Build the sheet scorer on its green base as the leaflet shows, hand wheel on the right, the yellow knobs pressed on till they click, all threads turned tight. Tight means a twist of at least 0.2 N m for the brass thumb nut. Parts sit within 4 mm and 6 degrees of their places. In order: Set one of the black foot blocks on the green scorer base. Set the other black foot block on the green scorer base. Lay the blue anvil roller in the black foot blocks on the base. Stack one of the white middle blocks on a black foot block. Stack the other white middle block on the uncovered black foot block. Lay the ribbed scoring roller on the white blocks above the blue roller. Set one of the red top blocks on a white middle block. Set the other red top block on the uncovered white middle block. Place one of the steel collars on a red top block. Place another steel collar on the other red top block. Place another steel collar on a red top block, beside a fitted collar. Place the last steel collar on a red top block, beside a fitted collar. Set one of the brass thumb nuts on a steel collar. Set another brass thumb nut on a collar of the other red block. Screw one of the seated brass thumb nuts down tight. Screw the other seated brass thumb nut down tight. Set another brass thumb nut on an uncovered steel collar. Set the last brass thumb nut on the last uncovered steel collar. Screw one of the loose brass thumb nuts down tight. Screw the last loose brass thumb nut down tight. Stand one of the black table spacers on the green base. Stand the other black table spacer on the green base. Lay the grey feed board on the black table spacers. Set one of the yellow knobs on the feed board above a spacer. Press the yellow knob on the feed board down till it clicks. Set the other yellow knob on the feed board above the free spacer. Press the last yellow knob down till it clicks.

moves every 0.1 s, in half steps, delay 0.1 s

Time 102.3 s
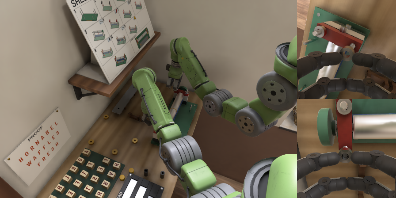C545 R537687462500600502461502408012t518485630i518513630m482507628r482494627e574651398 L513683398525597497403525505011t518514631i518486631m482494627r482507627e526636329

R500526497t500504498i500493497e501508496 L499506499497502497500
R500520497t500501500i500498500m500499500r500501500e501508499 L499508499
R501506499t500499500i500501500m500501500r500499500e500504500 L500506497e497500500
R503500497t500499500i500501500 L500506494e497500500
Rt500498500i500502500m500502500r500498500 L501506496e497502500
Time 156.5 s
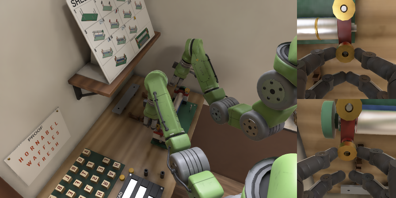C545 R537682462477597511466503406022t518482647i518520646m482510644r482491644e581657393 L508683394499600501456500410021t518516648i518480648m482493643r482506643e532642323

R500498497t500498500i500502500m500503500r500497500 Lt500502500i500499500m500498500r500502500
Rt500497500i500502500m500504500r500496500 Lt500503500i500499500m500498500r500502500
Rt500496500i500505500m500507501r500492501 Lt500506499i500496499m500493501r500507501
Ri500503500m500508502r500491502 Lt500506499i500494498m500488502r500512502
Ri500501500m500508502r500491502 Li500495498m500488502r500512502
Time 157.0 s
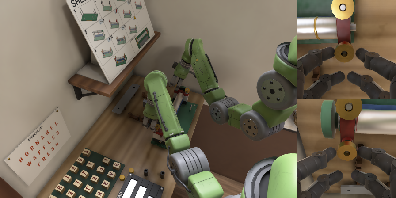C545 R537682462477597511466503406030t518478647i518524647m482515644r482485644e581657393 L507683394499600501456500410029t518521647i518476648m482489644r482511644e532642323

Ri500499500m500506502r500494502 Li500500499m500491502r500510502
Rm500504501r500496501 Li500503500m500494502
Li500504500
Lt500499500r500502501
hold
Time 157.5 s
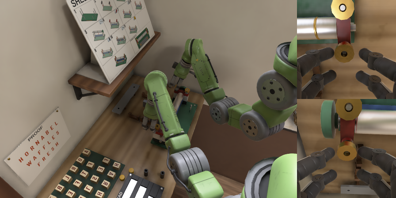C545 R537682462477597511466503406031t518477647i518524647m482523646r482477646e581657393 L507683393499600501456500410032t518524647i518476646m482477647r482523646e532642323

hold
R500498497496502493500 L486500486500494500500
R500500497491504483500 L480500475499490499500
R499502499488504478500 L519502463499492499500
R496502499488506478500e485480516 L566502460i500509499e534508461
R497498497490506479500e485492513 L571500498i500513498e530496495
